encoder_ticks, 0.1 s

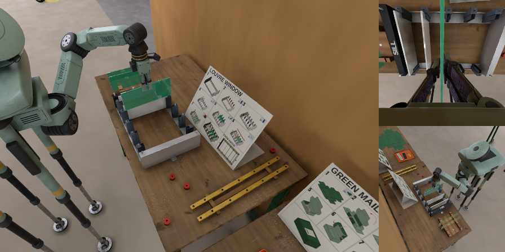R joints -64 118 61 107 56 104 -55, 617 0 239, 4 0 -100, 0 -100 0, 6. Torso joints 607. Base. Camera 390 -849 871, 32 61 -72, 88 -47 0
1321,3388,2747,3268,2683,3234,1419,6,607,0,0,2048

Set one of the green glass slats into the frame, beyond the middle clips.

1422,3383,2754,3272,2695,3224,1322,0,607,0,0,2048
